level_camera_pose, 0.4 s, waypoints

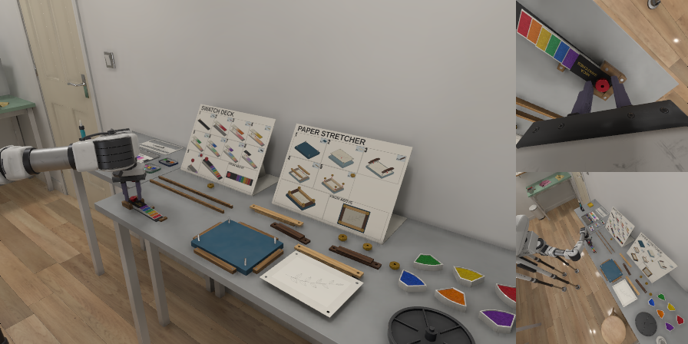R -474 645 1263, 0 100 0, -99 0 -15, 34. Base. Camera 680, -1 41 91, 100 3 0
R381661566500600500401500485034 B500500500

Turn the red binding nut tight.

R381661566500600500401500486000
